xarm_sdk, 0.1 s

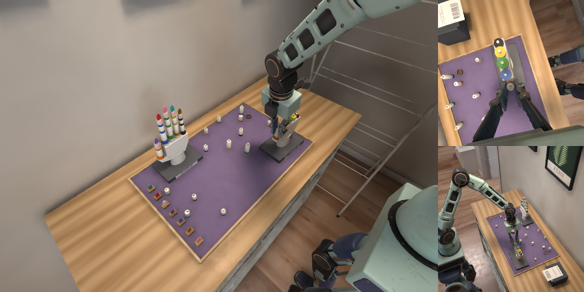R 454 -103 135, -1 -24 -97, -100 5 0, 17. Base. Camera 219 416 658, 47 -47 -75, -71 -71 0
arm.set_servo_cartesian([453.8, -103.2, 134.6, -179.8, -14.0, -93.0])
arm.set_gripper_position(106)
base.move(0.0, 0.0, 0.0)

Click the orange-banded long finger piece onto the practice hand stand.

arm.set_servo_cartesian([453.5, -103.9, 123.9, -179.9, -13.8, -92.9])
arm.set_gripper_position(0)
base.move(-0.1, 0.0, 0.0)
